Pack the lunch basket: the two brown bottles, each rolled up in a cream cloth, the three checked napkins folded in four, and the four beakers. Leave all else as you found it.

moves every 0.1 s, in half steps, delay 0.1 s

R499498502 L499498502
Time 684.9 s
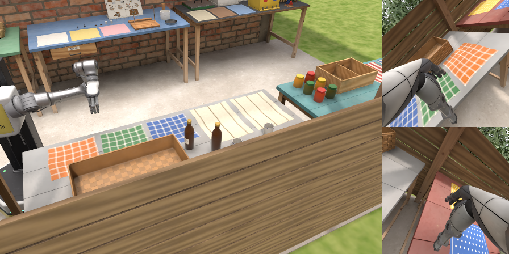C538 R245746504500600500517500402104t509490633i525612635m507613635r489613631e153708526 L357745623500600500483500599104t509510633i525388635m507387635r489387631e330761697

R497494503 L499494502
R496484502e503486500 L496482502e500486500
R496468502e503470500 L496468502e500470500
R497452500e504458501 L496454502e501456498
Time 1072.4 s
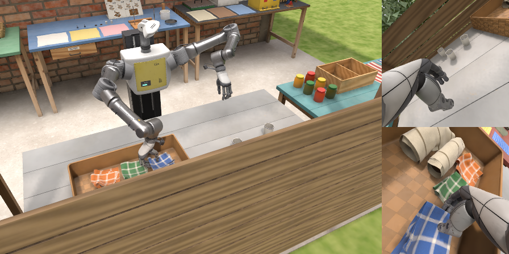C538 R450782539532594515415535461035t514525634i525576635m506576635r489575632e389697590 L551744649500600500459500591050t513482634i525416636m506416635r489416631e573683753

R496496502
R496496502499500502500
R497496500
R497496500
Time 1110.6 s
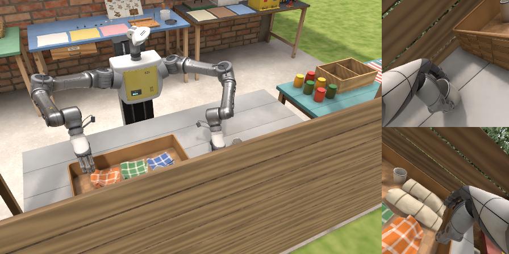C538 R384739496500600500541500409075t511505634i525596635m507597636r489597632e313685582 L535777544500600500475500597050t513485634i525422635m507415635r489421631e553703649

Lt501488499i499506499
Lt501488498i499509498m500504499r500503499
Lt500488498
Lt500488498
Lt500487499
L500496503t500487499r500502500
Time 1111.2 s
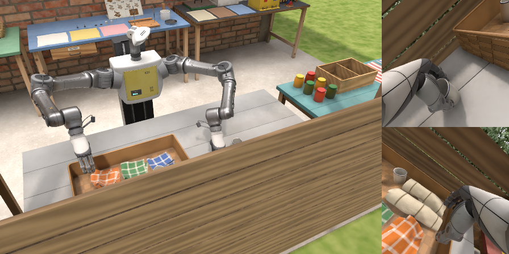C538 R384739496500600500541500409075t511505634i525596635m507597636r489597632e313685582 L535777543500600500475500597048t513484634i525423635m507416635r488422631e553703649

L500478503t500487499
L500458503t500487498e494476498
L499432502501500498500t500487498e493468499
L494418500t500487498e491468498
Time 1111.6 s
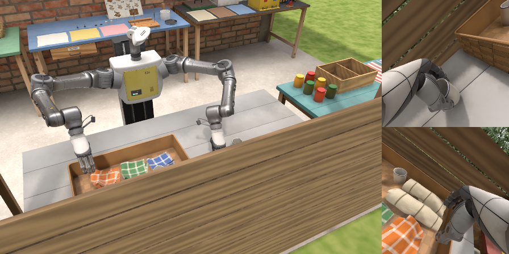C538 R384739496500600500541500409075t511505634i525596635m507597636r489597632e313685582 L535770543500600500475500597048t513484634i525423635m507416635r488422631e553698650

L486412498t500487499e490468497
L475416492500502500500t500487499e484466491
L461424488500504500500t500487498
L447434482500506500500t500487498
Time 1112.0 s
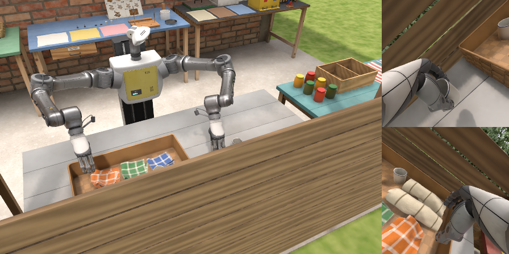C538 R384739496500600500541500409075t511505634i525596635m507597636r489597632e313685582 L530753542500600500476500597048t513484634i525423635m507416635r488422631e550691649

L436444477500506500500t500487498
L427458475500506500500t499487498
L421476473500506500500t499487498
L420490471500508500500t499487498
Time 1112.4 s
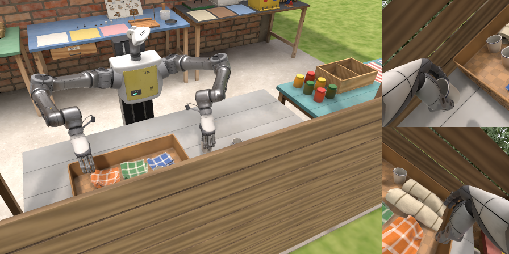C538 R384739496500600500541500409075t511505634i525596635m507597636r489597632e313685582 L515744536500600500481500598048t513484634i525423635m507416635r488422631e543687642

L418498473500508500500t499487498
L418498473497508500500t499487498
L417498474497510500500t499487498
L417498474499510502500t499487498
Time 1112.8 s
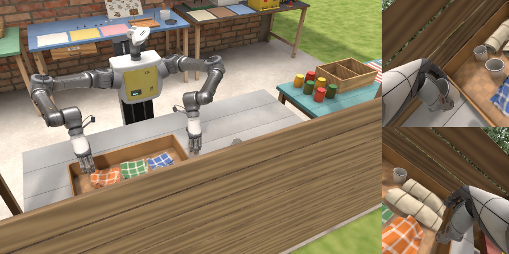C538 R384739496500600500541500409075t511505634i525596635m507597636r489597632e313685582 L498744530501600500487500599048t513484634i525423635m507416635r488422631e534687633

L417502474500508500500t499487498
L420510474500506500500t499487498i500508499
L432530479t499487498
L446552483497504500500t499487499
